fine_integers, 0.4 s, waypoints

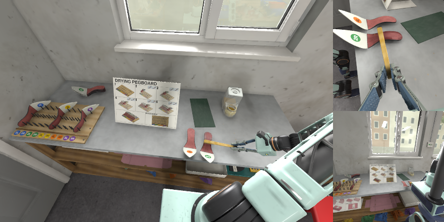R 395 -212 43, 24 61 -75, 97 -13 21, 13. Base. Head 6 49. Camera -2 143 762, 66 7 -75, 10 -99 0
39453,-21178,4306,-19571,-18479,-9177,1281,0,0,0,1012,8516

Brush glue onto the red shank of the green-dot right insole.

35846,-19845,3361,-19683,-19018,-9830,978,-1,-13,0,982,8502
